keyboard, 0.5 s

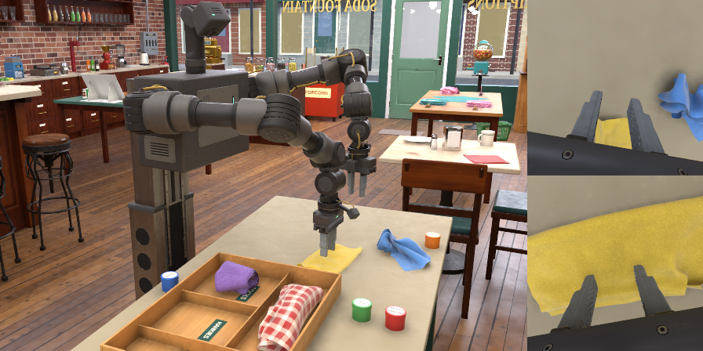R 188 618 1429, -1 100 0, -52 0 -86, 44. L 304 506 1640, 0 100 1, 73 0 -68, 31. Base. Camera 657, 0 26 96, 100 0 0

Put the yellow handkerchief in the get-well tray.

R> f20
